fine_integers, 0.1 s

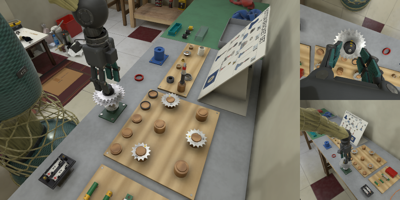R 627 -100 148, -1 1 -100, 31 95 0, 54. Camera 838 -535 546, -10 68 -73, 99 14 -1
62687,-9987,14814,-4840,-30960,-62,5402

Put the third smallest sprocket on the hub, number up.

66031,-9144,16869,-4877,-30944,-76,8599
